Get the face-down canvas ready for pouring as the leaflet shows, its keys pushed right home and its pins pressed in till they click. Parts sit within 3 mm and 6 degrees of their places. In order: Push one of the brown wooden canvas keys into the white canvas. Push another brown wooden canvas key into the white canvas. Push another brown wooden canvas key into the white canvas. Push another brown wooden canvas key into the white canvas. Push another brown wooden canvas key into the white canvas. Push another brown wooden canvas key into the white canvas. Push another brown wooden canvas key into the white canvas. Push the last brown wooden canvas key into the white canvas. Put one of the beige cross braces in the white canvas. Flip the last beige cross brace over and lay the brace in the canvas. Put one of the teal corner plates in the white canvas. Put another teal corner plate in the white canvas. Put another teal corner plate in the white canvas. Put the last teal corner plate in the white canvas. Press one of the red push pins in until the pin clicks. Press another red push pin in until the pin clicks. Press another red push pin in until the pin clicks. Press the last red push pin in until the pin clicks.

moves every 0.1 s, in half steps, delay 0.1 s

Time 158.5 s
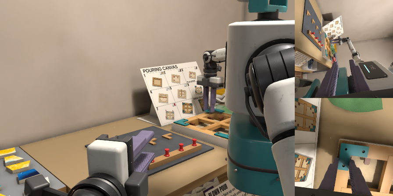C513 R577601612499600500565500424027e610519546 L502550380532500595499400500030e550578306

R500508500
R500506500
R500506500
hold
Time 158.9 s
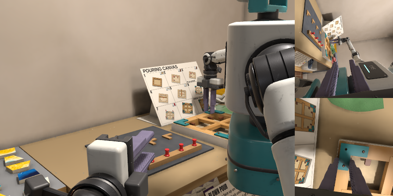C513 R577603612499600500565500424027e609520546 L502550380532500595499400500030e550578306

hold
R499502498500500500515
R499502498500500500511
hold
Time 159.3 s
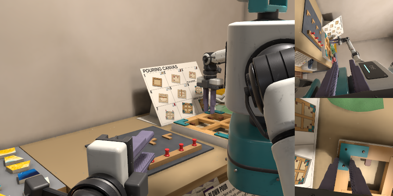C513 R577603612500600500565500424027e610520546 L502550380532500595499400500030e550578306

hold
R500500500
hold
R500498500
R500490500
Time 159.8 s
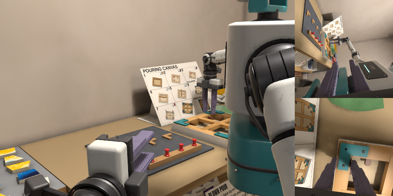C513 R577603612500600500565500424038e610520546 L502550380532500595499400500030e550578306

R499480498500500500490
R493472483500498500500
R485468464498494501500
R475476440498492501500
